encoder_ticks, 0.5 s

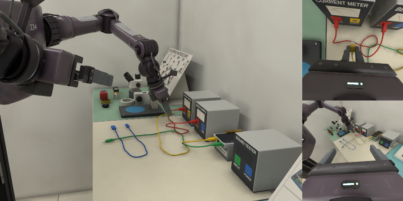R joints -30 73 54 118 -66 53 -120, 396 -256 338, 20 92 -34, 97 -24 -7, 110. L joints 107 60 -125 108 -59 -20 -26, 527 327 65, 38 14 -91, 34 -94 0, 16. Torso joints 675. Base. Camera 590 -699 433, -13 95 -30, 99 13 0
1709,2880,2665,3391,1298,2656,682,110,3267,2734,631,3275,1381,1822,1748,16,675,0,0,2048

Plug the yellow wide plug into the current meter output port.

1709,2879,2666,3392,1297,2656,682,110,3261,2727,631,3252,1393,1830,1732,0,675,0,0,2048
